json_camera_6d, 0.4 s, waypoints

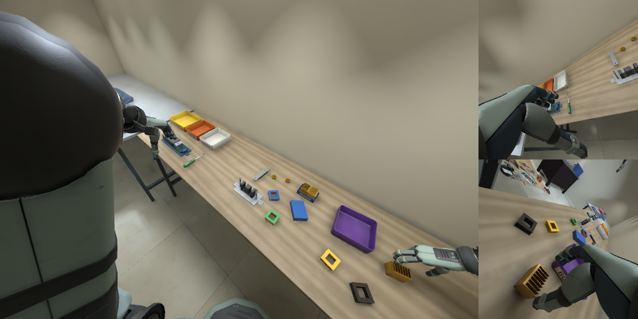R 551 339 506, 0 72 69, -89 -31 33, 70, tips 13 -2 104, 20 80 105, 5 80 105, -9 34 56. L -227 -42 489, 0 73 69, -21 67 -71, 81, tips 13 10 103, 18 -89 104, 3 -89 105, -11 -90 102. Base. Camera 684, 0 -73 -69
{"right": {"position": [0.551, 0.339, 0.506], "rotation": [-0.454, 0.617, -0.643, -0.891, -0.313, 0.329], "gripper": 0.070, "thumb": [0.013, -0.002, 0.104], "index": [0.020, 0.080, 0.105], "middle": [0.005, 0.080, 0.105], "ring": [-0.009, 0.034, 0.056]}, "left": {"position": [-0.227, -0.042, 0.489], "rotation": [0.977, 0.145, -0.155, -0.212, 0.670, -0.711], "gripper": 0.081, "thumb": [0.013, 0.010, 0.103], "index": [0.018, -0.089, 0.104], "middle": [0.003, -0.089, 0.105], "ring": [-0.011, -0.090, 0.102]}, "base": [0.000, 0.000, 0.000]}

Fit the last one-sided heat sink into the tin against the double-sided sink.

{"right": {"position": [0.546, 0.360, 0.527], "rotation": [-0.474, 0.608, -0.636, -0.880, -0.328, 0.343], "gripper": 0.062, "thumb": [0.013, 0.004, 0.104], "index": [0.020, 0.075, 0.105], "middle": [0.005, 0.075, 0.105], "ring": [-0.009, 0.034, 0.055]}, "left": {"position": [-0.227, -0.042, 0.489], "rotation": [0.977, 0.143, -0.156, -0.212, 0.670, -0.711], "gripper": 0.081, "thumb": [0.013, 0.010, 0.103], "index": [0.018, -0.089, 0.104], "middle": [0.003, -0.089, 0.105], "ring": [-0.011, -0.090, 0.102]}, "base": [0.000, 0.000, 0.000]}
